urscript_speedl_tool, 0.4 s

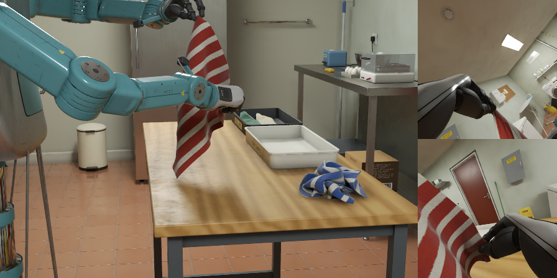R 38 233 1498, -8 44 89, 99 -5 11, 0, tips 16 40 125, 22 51 126, 3 46 124. L -34 10 1563, 52 49 -70, -29 87 39, 0, tips 10 -45 123, 20 -42 123, 4 -54 127. Base. Camera 437, 0 21 98, 100 1 0

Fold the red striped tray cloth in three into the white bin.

speedl(in_tool([-0.018, -0.010, -0.088, -0.13, -0.39, -0.15]), a=5) # right
rq_move(255) # right
set_thumb([0.000, 0.000, 0.000]) # right
set_index([0.000, 0.000, 0.000]) # right
set_middle([0.000, 0.000, 0.000]) # right
speedl(in_tool([-0.004, 0.022, 0.023, -0.08, -0.08, -0.07]), a=5) # left
rq_move(255) # left
set_thumb([0.000, 0.000, 0.000]) # left
set_index([0.000, 0.000, 0.000]) # left
set_middle([0.000, 0.000, 0.000]) # left
set_base([0.000, 0.000, 0.000])
